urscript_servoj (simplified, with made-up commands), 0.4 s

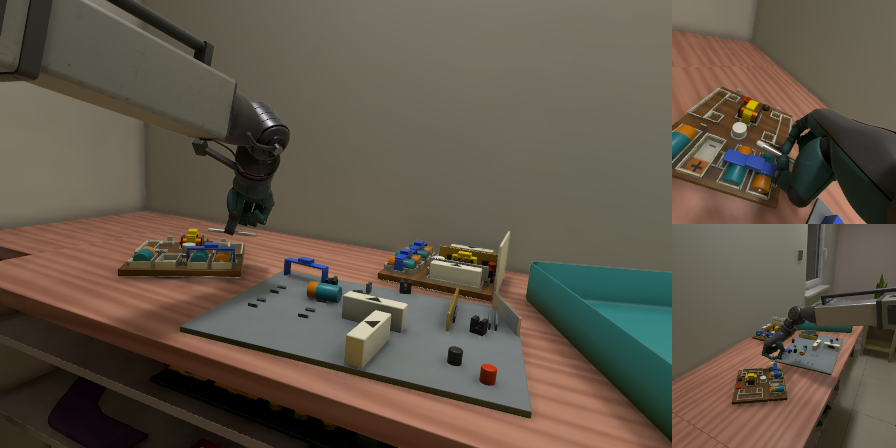R joints 27 78 202 36 -57 -42, 747 -223 68, -3 26 -97, 99 10 -1, 0, tips 18 39 104, 21 54 103, 7 33 70, -8 29 65, -17 31 57. Torso joints 703. Base. Camera -6 -466 244, 98 7 -18, 8 -99 6
servoj([0.4679, 1.3572, 0.202, 0.6343, -0.9919, -0.7370])
rq_move(255)
set_thumb([0.018, 0.039, 0.104])
set_index([0.021, 0.054, 0.103])
set_middle([0.007, 0.033, 0.070])
set_ring([-0.008, 0.029, 0.065])
set_little([-0.017, 0.031, 0.057])
set_torso([0.703])
set_base([0.000, 0.000, 0.0000])

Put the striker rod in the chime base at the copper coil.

servoj([0.3969, 1.3736, 0.283, 0.6740, -1.0727, -0.8277])
set_thumb([0.018, 0.044, 0.101])
set_index([0.020, 0.049, 0.100])
set_middle([0.007, 0.033, 0.071])
set_ring([-0.008, 0.029, 0.064])
set_little([-0.016, 0.031, 0.058])
set_base([0.000, 0.000, 0.0001])
